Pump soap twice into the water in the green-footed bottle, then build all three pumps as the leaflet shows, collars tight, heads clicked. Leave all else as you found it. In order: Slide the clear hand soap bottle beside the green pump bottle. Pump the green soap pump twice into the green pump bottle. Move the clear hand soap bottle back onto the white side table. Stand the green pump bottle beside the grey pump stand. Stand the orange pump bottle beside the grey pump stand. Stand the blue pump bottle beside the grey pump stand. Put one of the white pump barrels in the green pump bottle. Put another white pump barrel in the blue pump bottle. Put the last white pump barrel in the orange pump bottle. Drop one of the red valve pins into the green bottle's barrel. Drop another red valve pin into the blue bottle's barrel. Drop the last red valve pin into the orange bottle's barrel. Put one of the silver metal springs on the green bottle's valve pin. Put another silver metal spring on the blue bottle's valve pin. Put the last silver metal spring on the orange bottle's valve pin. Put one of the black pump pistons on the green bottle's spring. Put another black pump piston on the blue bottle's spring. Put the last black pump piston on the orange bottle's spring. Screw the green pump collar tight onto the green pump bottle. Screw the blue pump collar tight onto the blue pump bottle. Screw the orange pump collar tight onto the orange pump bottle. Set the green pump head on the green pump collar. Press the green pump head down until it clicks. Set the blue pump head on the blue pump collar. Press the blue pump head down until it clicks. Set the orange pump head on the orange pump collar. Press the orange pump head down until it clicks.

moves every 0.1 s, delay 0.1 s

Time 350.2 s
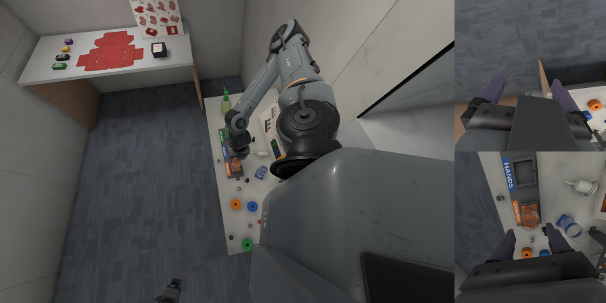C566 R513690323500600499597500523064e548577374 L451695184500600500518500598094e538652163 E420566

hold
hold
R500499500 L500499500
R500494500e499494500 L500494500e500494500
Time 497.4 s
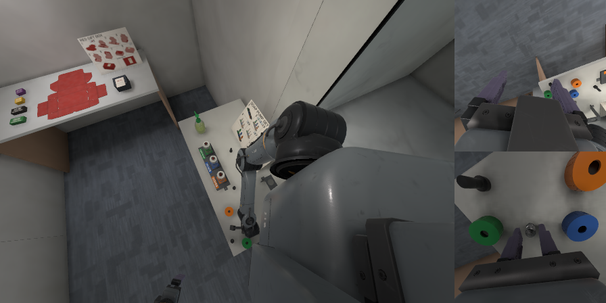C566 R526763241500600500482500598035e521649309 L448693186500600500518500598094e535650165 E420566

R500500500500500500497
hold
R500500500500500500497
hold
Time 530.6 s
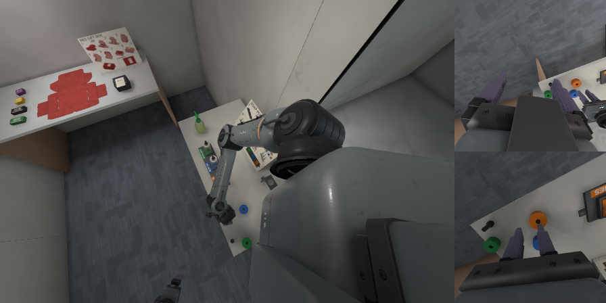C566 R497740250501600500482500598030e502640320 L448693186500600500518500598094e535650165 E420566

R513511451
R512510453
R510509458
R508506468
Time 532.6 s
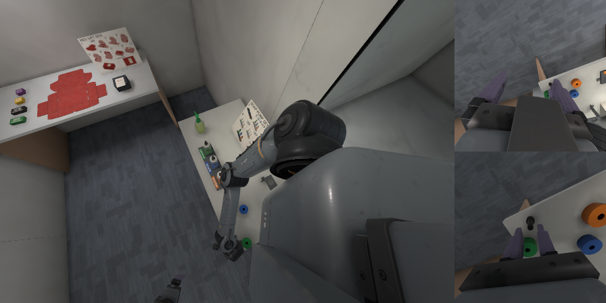C566 R504754221500600500482500598030e505646290 L448693186500600500518500598094e535650165 E420566

R500513499500500500495
R500512500
R500510500
R500506500
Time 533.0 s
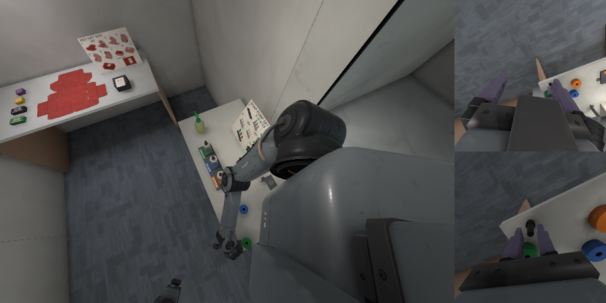C566 R504759221500600500482500598030e505646287 L448693186500600500518500598094e535650165 E420566

R500502500500500500495
R500500500500500500495
R500500500500500500495
hold
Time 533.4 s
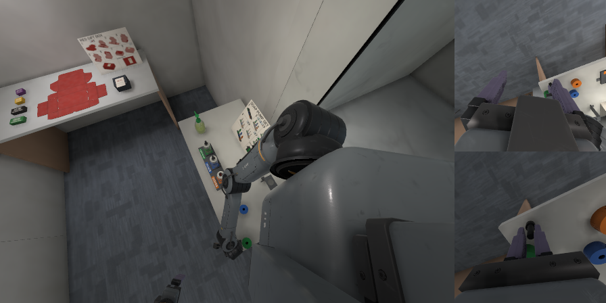C566 R504760220500600500482500598020e506646286 L448693186500600500518500598094e535650165 E420566

R500500500500500500495
hold
R500500501500500500496
hold
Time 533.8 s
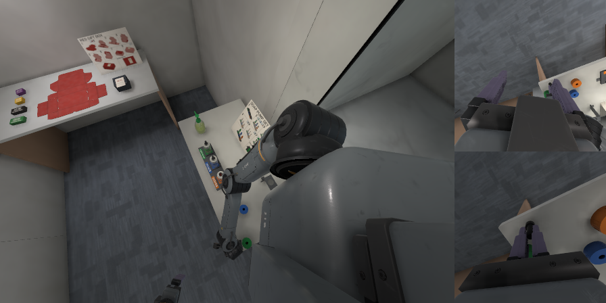C566 R504760220500600500482500598013e506646286 L448693186500600500518500598094e535650165 E420566

R500500500500500500496
hold
hold
hold
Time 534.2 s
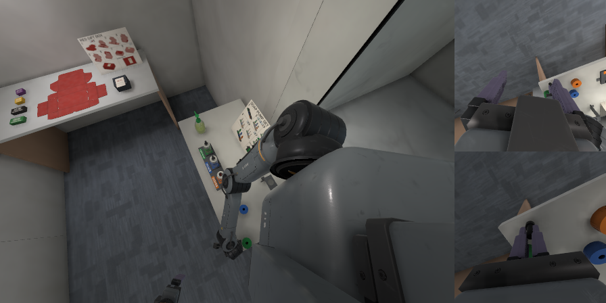C566 R504760220500600500482500598013e506646286 L448693186500600500518500598094e535650165 E420566

hold
hold
hold
hold
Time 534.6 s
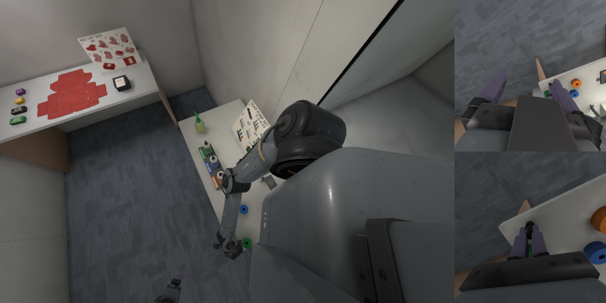C566 R504760220500600500482500598013e506646286 L448693186500600500518500598094e535650165 E420566

hold
hold
hold
hold
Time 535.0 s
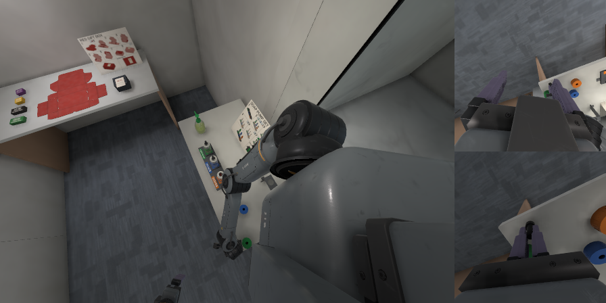C566 R504760220500600500482500598013e506646286 L448693186500600500518500598094e535650165 E420566

R500490501
R499480502
R497477509500500501500
R497479515
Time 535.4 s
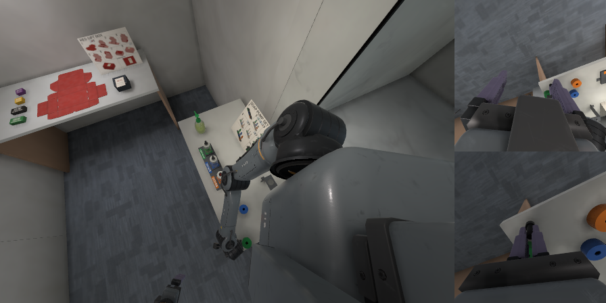C566 R504756221500600500482500598013e505646289 L448693186500600500518500598094e535650165 E420566

R497484524500500502500
R495487531500500503500
R494486539499500504500
R493484545499500505500
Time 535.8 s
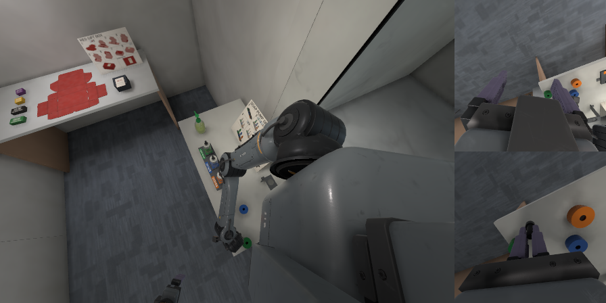C566 R502747233496600499482500598013e502643309 L448693186500600500518500598094e535650165 E420566

R493483548499500505500
R492482548499500504500
R492482548499500504500
R492483549499500505500
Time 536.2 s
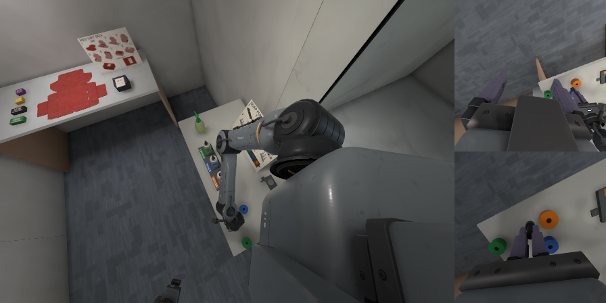C566 R499740252489599498482500598013e500636326 L448693186500600500518500598094e535650165 E420566

R493483548499500505500
R492483548499500505500
R492483548499500505500e513468541
R492482548499500504500e525470541
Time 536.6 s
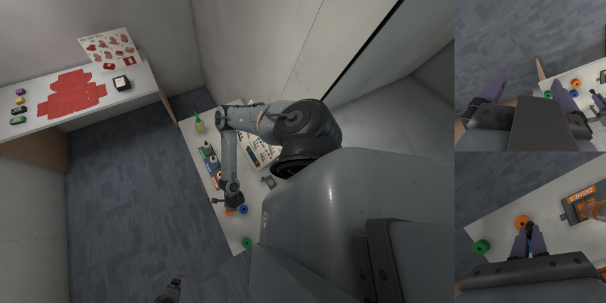C566 R496732273482598496482500598013e499622345 L448693186500600500518500598094e535650165 E420566

R493482548499500504500e534470540
R492482548499500505500e539470536
R493484545499500505500e538472529
R494485540499500505500
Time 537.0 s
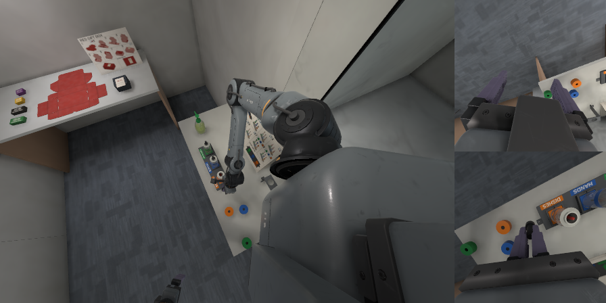C566 R493724295475597495482501598013e513608363 L448693186500600500518500598094e535650165 E420566

R494486530500500504500
R496488521500500502500
R498495510
R499501503
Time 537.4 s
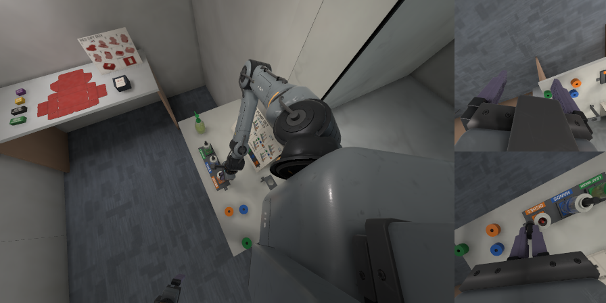C566 R490718310470595494482500598013e524598371 L448693186500600500518500598094e535650165 E420566

R500504500
hold
hold
R500501500
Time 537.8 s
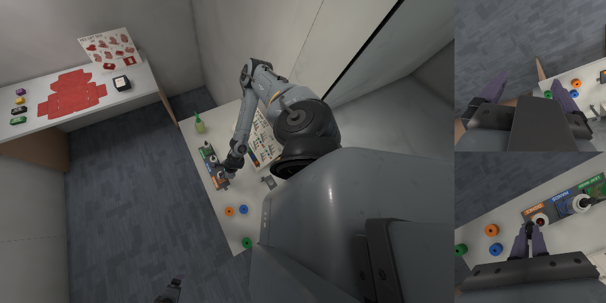C566 R490719310470595494482501598013e524598370 L448693186500600500518500598094e535650165 E420566

hold
hold
hold
hold
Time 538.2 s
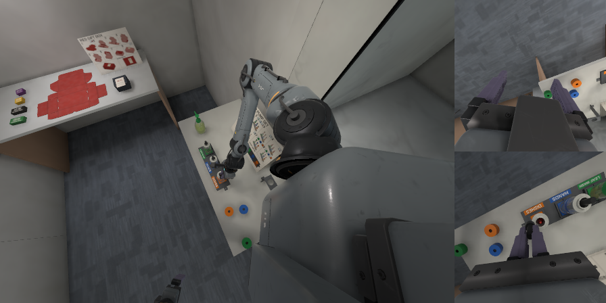C566 R490719310470595494482501598013e524598370 L448693186500600500518500598094e535650165 E420566

hold
hold
hold
R498503507
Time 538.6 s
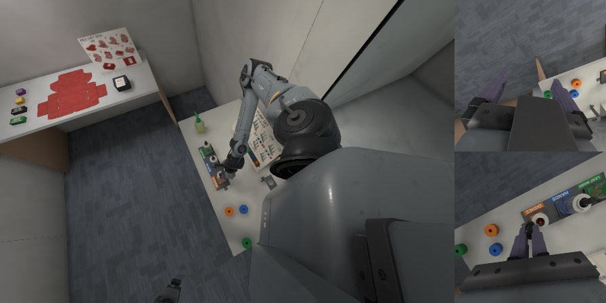C566 R490719310470595494482500598013e524598370 L448693186500600500518500598094e535650165 E420566

R497507513
R497508514
R498508512
R498508507
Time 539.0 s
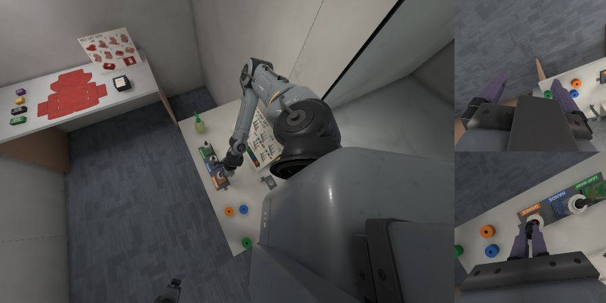C566 R489722315470595494482501598013e524598370 L448693186500600500518500598094e535650165 E420566

R498508503
R499506500
R500504500
R502503500
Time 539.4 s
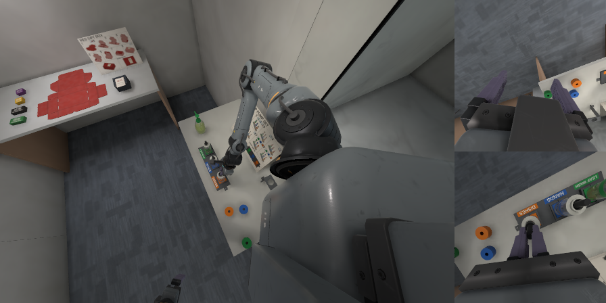C566 R489725316470595494482501598013e524599370 L448693186500600500518500598094e535650165 E420566

R502502500
R501502500501500496500
R498502499502500491500
R495502499503500487500
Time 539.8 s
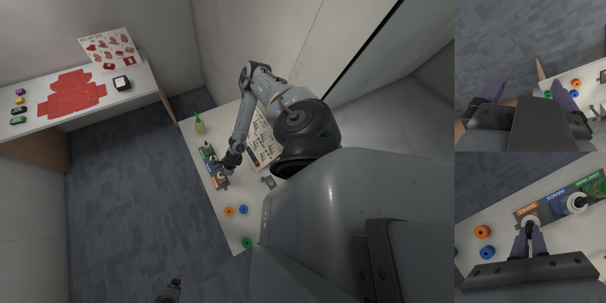C566 R489726316474596495482500598013e521600369 L448693186500600500518500598094e535650165 E420566

R495502500503500486500
R498501500502500491500
R500500500
R501500501500500499500
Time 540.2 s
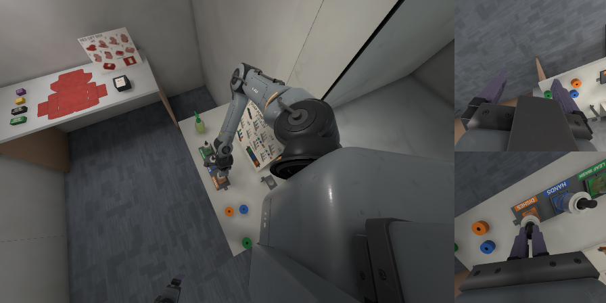C566 R488726316489599498482500598013e515601367 L448693186500600500518500598094e535650165 E420566

hold
hold
hold
hold
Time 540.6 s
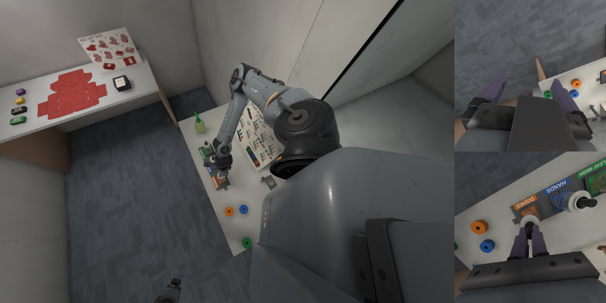C566 R488726316490599498482500598013e515601367 L448693186500600500518500598094e535650165 E420566

R498503499501500497500
R498506499501500494500
R497507499501500494500
R498507500501500494517
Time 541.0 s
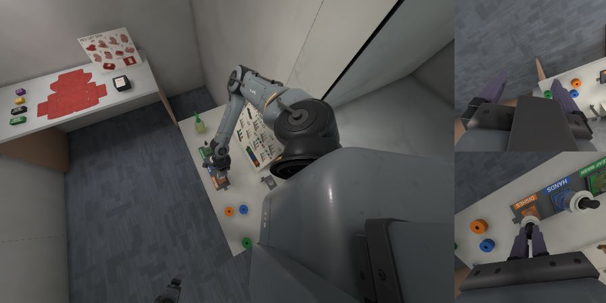C566 R487728316495600499482500598013e511603365 L448693186500600500518500598094e535650165 E420566

hold
hold
hold
hold
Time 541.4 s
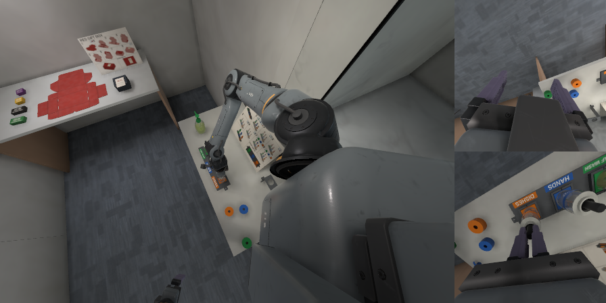C566 R487730316500600500482500598013e509604363 L448693186500600500518500598094e535650165 E420566

hold
hold
hold
hold
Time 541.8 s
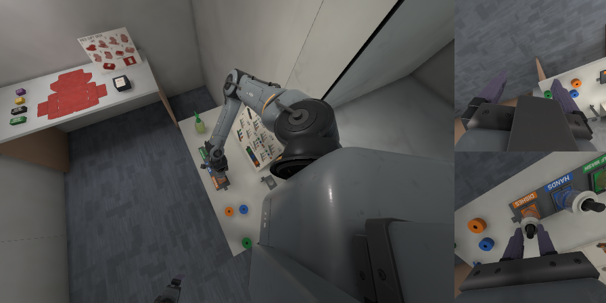C566 R487729316499600500482500598030e509604363 L448693186500600500518500598094e535650165 E420566

hold
hold
hold
hold
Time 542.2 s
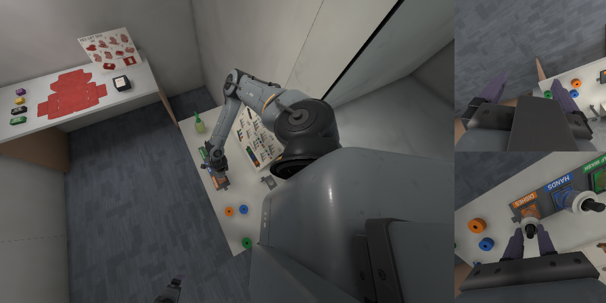C566 R487730316499600500482500598030e509604363 L448693186500600500518500598094e535650165 E420566

hold
hold
hold
hold
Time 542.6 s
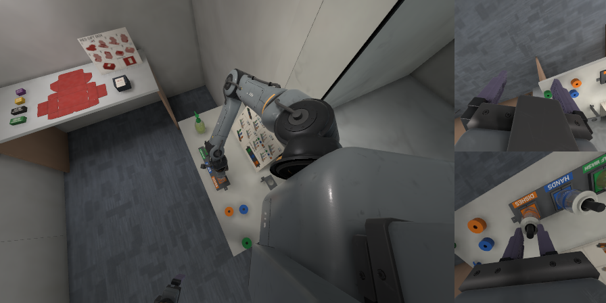C566 R487730316499600500482500598030e509604363 L448693186500600500518500598094e535650165 E420566

hold
hold
hold
hold
